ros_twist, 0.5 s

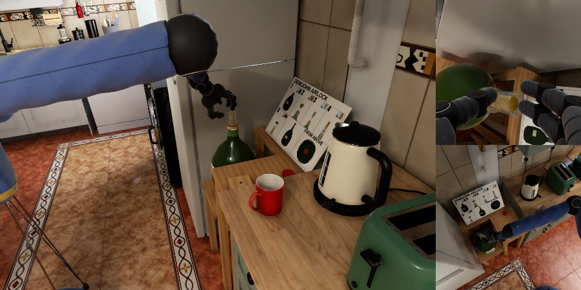R 977 -189 191, 65 18 -74, 75 -27 60, 30, tips 0 -27 177, 15 26 178, -15 25 178. Base. Camera 143 -1080 716, 57 65 -50, 73 -68 -6

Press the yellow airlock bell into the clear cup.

twist: {linear: {x: 0.004, y: 0.004, z: -0.026}, angular: {x: 0.01, y: -0.02, z: -0.02}}
gripper: {position: 0.030}
thumb: {thumb_x: 0.000, thumb_y: 0.000, thumb_z: 0.000}
index: {index_x: 0.000, index_y: 0.000, index_z: 0.000}
middle: {middle_x: 0.000, middle_y: 0.000, middle_z: 0.000}
cmd_vel: {linear: {x: 0.000, y: 0.000}, angular: {z: 0.000}}
